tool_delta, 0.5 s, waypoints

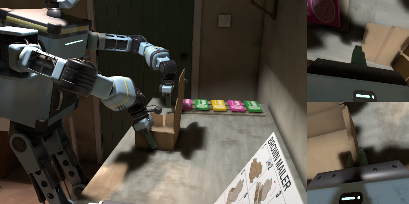R 2 534 1127, 41 91 -10, -19 -2 -98, 9. L 79 499 1526, 3 100 8, -21 9 -97, 0. Base. Camera 556, 0 30 95, 100 0 0

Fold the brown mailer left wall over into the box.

R498504509497503499498 L500500539500500496500 B500500500
